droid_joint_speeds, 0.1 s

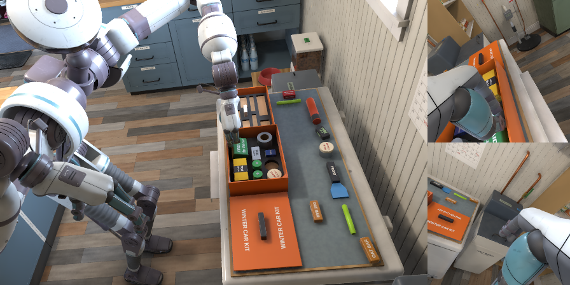R joints 16 76 63 129 91 -106 27, 424 -503 418, 0 -1 -100, 100 0 0, 119, tips 21 -14 152, 30 130 154, 6 130 155. L joints 136 50 -124 126 85 -31 5, 565 69 84, 0 0 -100, -35 94 0, 0, tips 21 -49 152, 26 -64 155, 9 -55 82. Torso joints 438. Base. Camera 801 -866 1018, -22 69 -69, 97 19 -13

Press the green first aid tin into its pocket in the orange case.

[0.00, 0.00, 0.00, 0.00, 0.00, 0.00, 0.00, 0.00, 0.000, 0.000, 0.000, 0.000, 0.000, 0.000, 0.000, 0.000, 0.000, -0.02, -0.01, 0.00, -0.02, -0.01, 0.01, 0.00, 1.00, 0.000, 0.000, 0.000, 0.000, 0.000, 0.000, 0.000, -0.014, -0.005, 0.000, 0.000, 0.000, 0.00]
